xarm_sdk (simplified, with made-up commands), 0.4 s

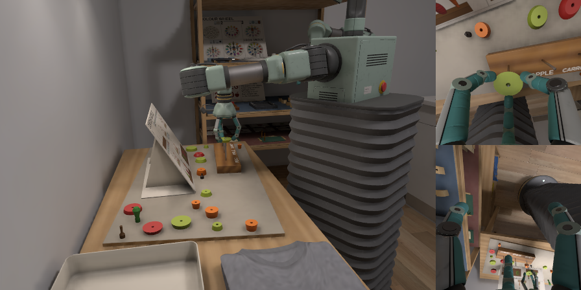R 349 -262 1137, 0 0 -100, -64 77 0, 142, tips 0 -82 147, 71 41 147, -71 41 147. L 386 286 950, 0 0 -100, 96 -28 0, 49, tips 0 32 147, 28 -16 146, -30 -16 146. Base. Camera -546 1075 1306, 74 -60 -30, -63 -77 -3
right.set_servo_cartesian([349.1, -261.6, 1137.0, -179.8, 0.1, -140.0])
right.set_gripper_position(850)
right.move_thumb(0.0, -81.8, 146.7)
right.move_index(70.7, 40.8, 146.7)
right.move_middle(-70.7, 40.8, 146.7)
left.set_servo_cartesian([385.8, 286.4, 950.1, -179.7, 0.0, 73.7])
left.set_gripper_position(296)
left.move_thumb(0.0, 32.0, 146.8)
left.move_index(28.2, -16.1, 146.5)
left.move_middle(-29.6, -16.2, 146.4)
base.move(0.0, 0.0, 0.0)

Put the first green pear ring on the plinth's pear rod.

right.set_servo_cartesian([349.1, -261.5, 1137.0, -179.9, 0.1, -140.0])
left.set_servo_cartesian([386.1, 286.6, 897.3, -180.0, 0.0, 73.7])
left.set_gripper_position(208)
left.move_thumb(0.0, 26.9, 145.6)
left.move_index(23.4, -12.3, 145.2)
left.move_middle(-23.7, -13.2, 145.4)
